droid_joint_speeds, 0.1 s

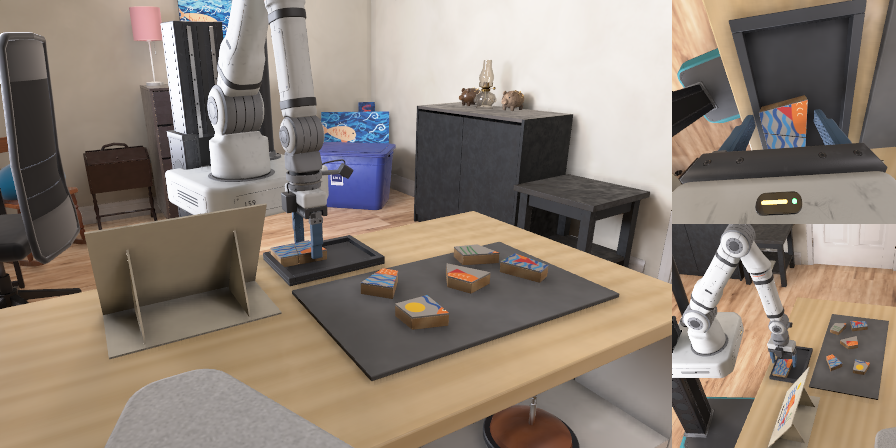R joints 6 28 142 1 9 -83, 382 -30 813, 0 0 -100, 97 -23 0, 85. Torso joints 490. Base. Camera 1161 -562 1179, -75 58 -33, 62 78 -3

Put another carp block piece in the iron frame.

[-0.01, -0.28, -0.10, -0.03, 0.39, 0.22, 0.22, 0.000, 0.000, 0.000, 0.00]
